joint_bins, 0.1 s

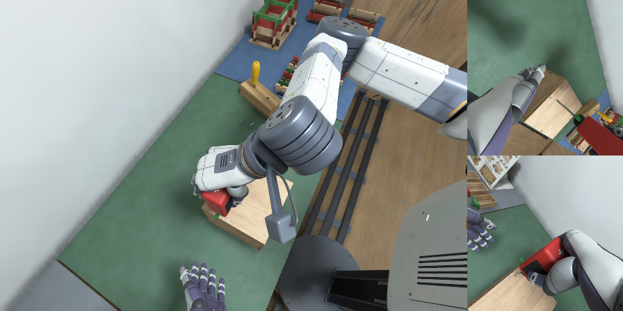R joints 89 14 -73 111 60 -93 68, 474 76 360, 0 1 -100, 91 41 1, 33, tips 29 24 124, 19 75 126, 3 69 125, -12 65 122, -27 68 109. L joints 28 79 -36 132 92 -44 129, 438 171 284, 19 -97 -15, -36 -21 91, 30, tips 55 -104 75, 27 -144 97, 4 -154 102, -18 -145 97, -40 -123 85. Torso joints 802. Base. Camera 376 175 773, 26 -40 -88, -87 -49 -3

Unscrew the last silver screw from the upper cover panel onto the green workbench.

128 127 127 128 128 128 129 48 128 128 128 128 128 128 128 128 128 128 128 128 128 128 128 127 129 128 128 129 129 127 81 128 128 128 128 128 128 128 128 128 128 128 128 128 128 128 129 128 128 128
